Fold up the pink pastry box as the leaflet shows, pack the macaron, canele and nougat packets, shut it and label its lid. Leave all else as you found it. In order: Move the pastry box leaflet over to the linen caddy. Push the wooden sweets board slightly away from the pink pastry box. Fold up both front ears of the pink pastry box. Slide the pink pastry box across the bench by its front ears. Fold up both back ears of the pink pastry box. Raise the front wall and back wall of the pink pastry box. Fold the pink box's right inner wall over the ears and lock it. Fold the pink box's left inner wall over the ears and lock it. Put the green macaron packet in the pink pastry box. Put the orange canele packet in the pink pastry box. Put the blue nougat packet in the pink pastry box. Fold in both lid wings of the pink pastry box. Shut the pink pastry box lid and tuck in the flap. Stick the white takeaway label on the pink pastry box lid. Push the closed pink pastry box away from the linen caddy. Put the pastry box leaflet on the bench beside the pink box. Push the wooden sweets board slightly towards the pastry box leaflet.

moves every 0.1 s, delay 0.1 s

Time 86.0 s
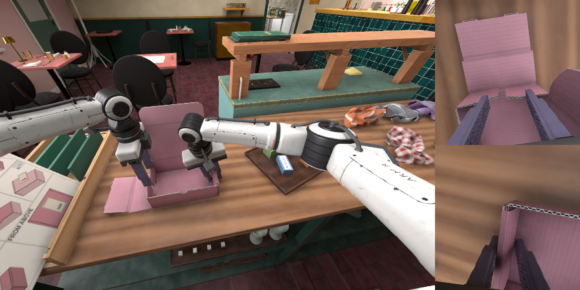C542 R499627349521597515405524480030e557557317 L443612340501600502480498598062e397538280 E488542

hold
R498494501499500503500
R496473500497500513500
R496456501497500516500e531483504
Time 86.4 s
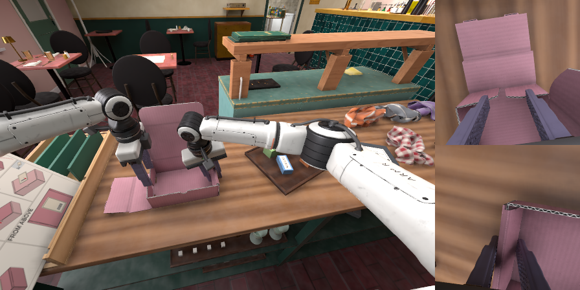C542 R498622349514598513403517480030e560556318 L443612340501600502480498598062e397538280 E488542

R498454501e519478503
R503467502497500500500
R510485504492501495500
R512501504491501495500
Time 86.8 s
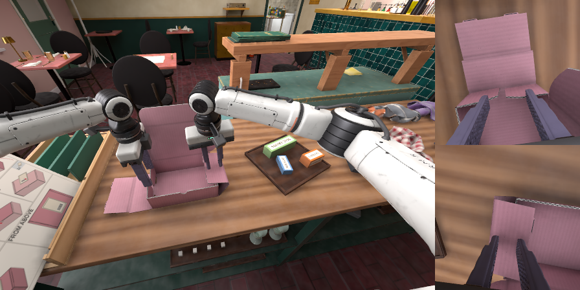C542 R499609349508599509403510480030e564550319 L443613340501600502479498598062e397538280 E488542

R506511502495500497500
R501516501
R499517501
R500518502
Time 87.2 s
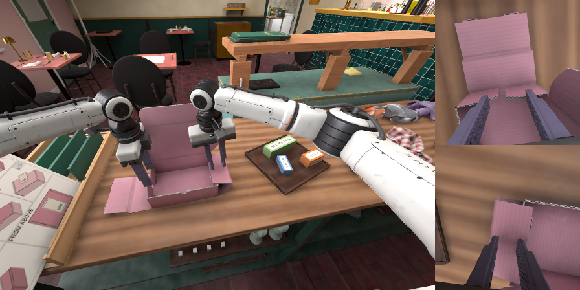C542 R501611350511599503403512480030e562550319 L443613340501600502479498598062e397539280 E488542

R500517502
hold
hold
R506507503505500500535
R512499505509499503500
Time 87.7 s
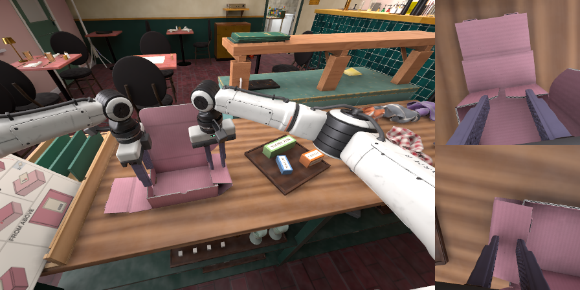C542 R501611350510599503403511479030e562551319 L443613341501600502479498598062e397539280 E488542

R515498505507499504500
R513501504502500506500
R506503503498500510500
R501505502497500513500
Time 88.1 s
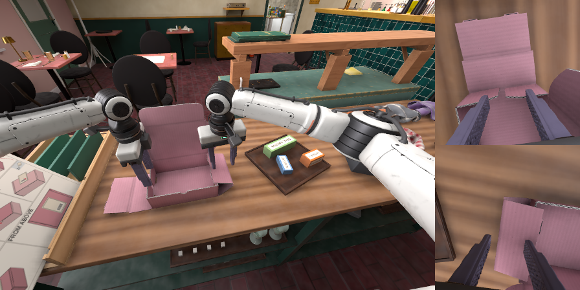C542 R506610351503599511402505479065e574552317 L443613340501600502479498598062e397538280 E488542

R499506501496500516500
R498506500496500518500
R497507500495500521500
R495507500495500523500e532515482
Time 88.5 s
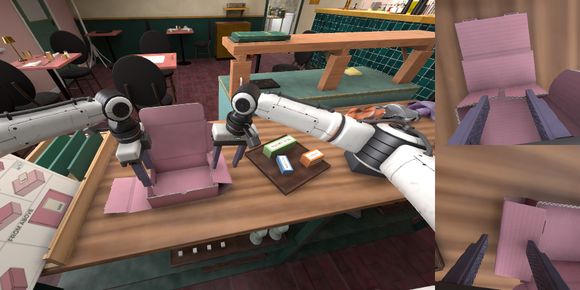C542 R506613351476597506405477480065e590559311 L443613340501600502479498598062e397538280 E488542

R494507500495500524500
R492507500495500523500
R490505500496500515500
R487502499498500506500
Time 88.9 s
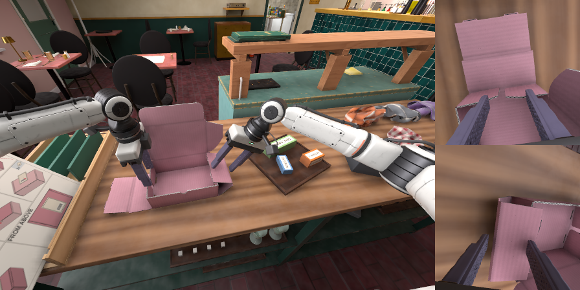C542 R504615350445583499418445483065e599565304 L443613340501600502479498598062e397538280 E488542

R484499498500500501500
R483498497501500498500
R482497497501500496500
R483497498500500496500
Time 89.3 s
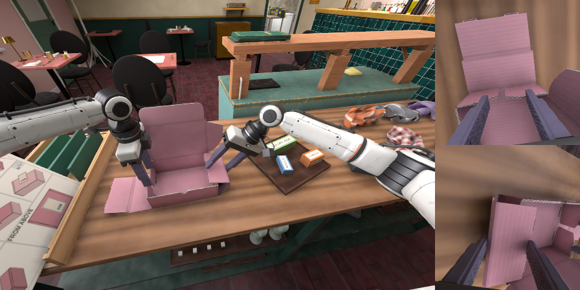C542 R498614349443582499419444482065e596566305 L443613340501600502479498598062e397538280 E488542

R489498499
R496500500500500499500
R499501501
hold
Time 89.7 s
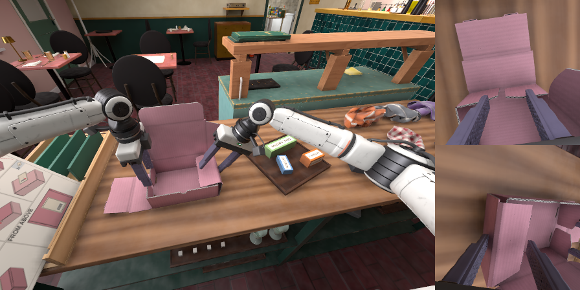C542 R494613348447585499417447482065e592565308 L443613340500600502479498598062e397538280 E488542

R499501501500500500481
hold
hold
hold
hold
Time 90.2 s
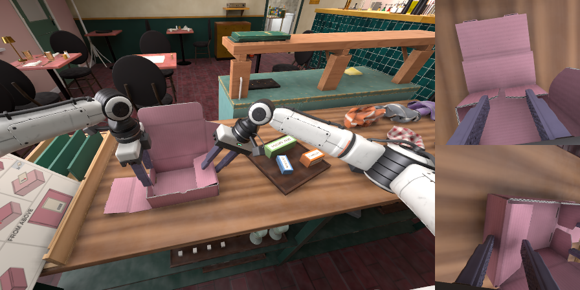C542 R494613348447585499417447482046e592565308 L443613340500600502479498598062e397538280 E488542

hold
R498502501500500499500
R498507501502500491500
R497511501503500482500
R497513500504500478500
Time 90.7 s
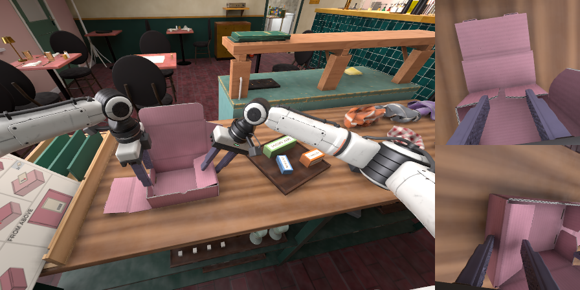C542 R493615348458591502411459481046e586563311 L443613340500600502479498598062e397538280 E488542

R498515501505500477500
R500517505505501478500
R503518509504501480500
R507519514503500483500e470492506
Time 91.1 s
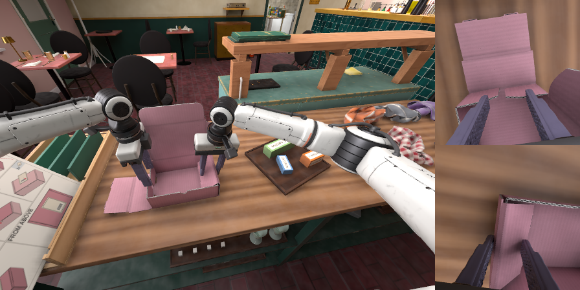C542 R494620349486599508403488480046e574559316 L443613340501600502479498598062e397538280 E488542

R509518517503500486500
R507512512502500492500
R502505505501500497500
hold
